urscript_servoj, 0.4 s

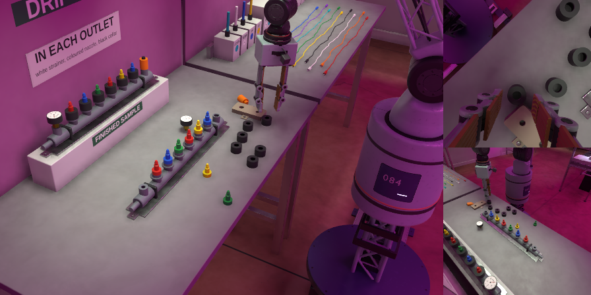R joints 85 27 140 5 12 -129, 81 -480 82, 2 0 -100, 63 -78 2, 51. Torso joints 132. Base. Camera 1437 -4 919, -73 -35 -59, -46 89 4
servoj([1.4772, 0.4680, 2.4508, 0.0881, 0.2178, -2.2451])
rq_move(182)
set_torso([0.132])
set_base([0.000, 0.000, 0.0000])

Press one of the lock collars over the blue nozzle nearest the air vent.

servoj([1.4655, 0.4845, 2.4471, 0.0066, 0.2121, -2.1545])
set_base([0.000, 0.000, -0.0001])
